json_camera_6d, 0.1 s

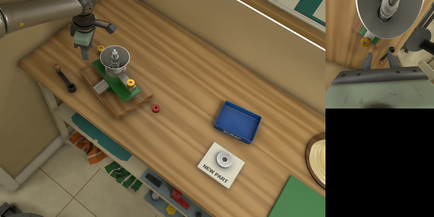R -261 -201 1100, -14 48 87, -14 86 -50, 44. Base. Camera 1052, 10 -48 -87
{"arm": {"position": [-0.261, -0.201, 1.100], "rotation": [0.981, 0.186, 0.051, -0.136, 0.857, -0.497], "gripper": 0.044}, "base": [0.000, 0.000, 0.000]}

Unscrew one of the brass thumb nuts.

{"arm": {"position": [-0.248, -0.211, 1.101], "rotation": [0.832, 0.529, -0.166, -0.540, 0.707, -0.457], "gripper": 0.041}, "base": [0.000, 0.000, 0.000]}
